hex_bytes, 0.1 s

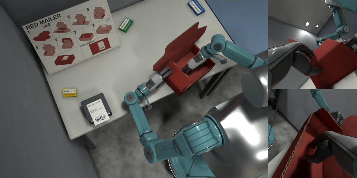R 307 1323 592, -4 100 5, -89 -1 -46, 36, tips 15 21 125, 22 73 125, 4 72 125. L 168 1256 530, 65 49 57, -38 87 -31, 49, tips 15 -15 124, 21 -79 125, 4 -79 125. Base. Camera 2122, 0 94 34, 100 0 0

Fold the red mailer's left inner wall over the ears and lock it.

800800800800800800C898008008008008008008008008007F980282476B75780B98D80080F800800800800800800800800800800
